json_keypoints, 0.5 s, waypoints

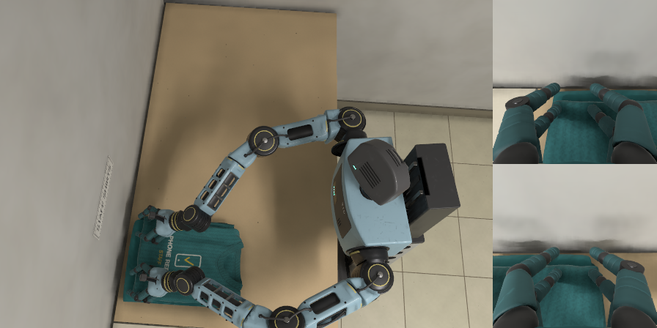R 732 -1 99, 80 -11 -59, -13 -99 0, 42, tips 19 -29 131, 19 29 131, -19 29 131, -19 -29 131. L 755 180 99, 80 -11 -59, -13 -99 0, 42, tips 19 29 131, 19 -29 131, -19 -29 131, -19 28 131. Base. Camera 453 444 1651, -4 -38 -92, -100 6 1
{"right": {"points": [636.2, 11.4, 169.8, 736.4, 29.0, 99.1, 728.5, -32.0, 99.4], "thumb": [18.9, -29.2, 131.0], "index": [18.6, 28.6, 130.9], "middle": [-18.6, 28.7, 131.0], "ring": [-18.6, -28.7, 131.1]}, "left": {"points": [659.0, 192.6, 168.9, 751.2, 149.2, 98.6, 759.5, 210.3, 98.7], "thumb": [18.5, 29.0, 131.1], "index": [18.6, -28.8, 131.1], "middle": [-18.6, -28.8, 131.2], "ring": [-18.6, 28.2, 131.2]}, "base": [0.0, 0.0, 0.000]}

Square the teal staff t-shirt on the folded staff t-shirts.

{"right": {"points": [642.3, 10.2, 169.6, 742.8, 29.4, 99.3, 734.7, -34.3, 99.6], "thumb": [18.9, -30.5, 131.1], "index": [18.6, 29.0, 130.9], "middle": [-18.6, 29.0, 130.9], "ring": [-18.6, -29.4, 130.9]}, "left": {"points": [664.9, 189.7, 170.1, 757.1, 145.0, 99.8, 765.6, 208.5, 100.0], "thumb": [18.5, 30.4, 131.2], "index": [18.6, -29.3, 131.1], "middle": [-18.6, -29.3, 131.5], "ring": [-18.6, 29.8, 130.9]}, "base": [0.0, 0.1, 0.000]}
